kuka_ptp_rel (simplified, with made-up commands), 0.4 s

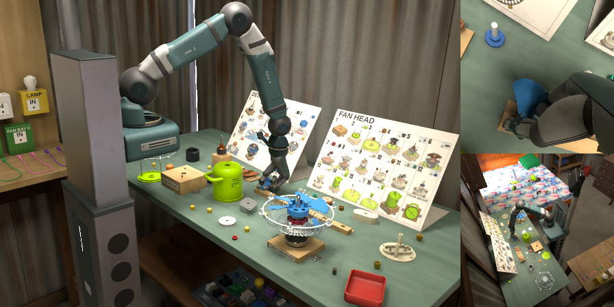R joints 25 51 110 18 -6, 426 -160 20, -57 19 -80, 76 -26 -60, 0, tips 43 34 123, 20 41 115, 5 40 64. Torso joints 713. Base. Camera -470 -1103 615, 58 74 -33, 79 -62 0

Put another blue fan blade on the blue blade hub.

PTP_REL {A1 0.02, A2 -1.81, A3 0.80, A4 0.99, A5 -0.02}
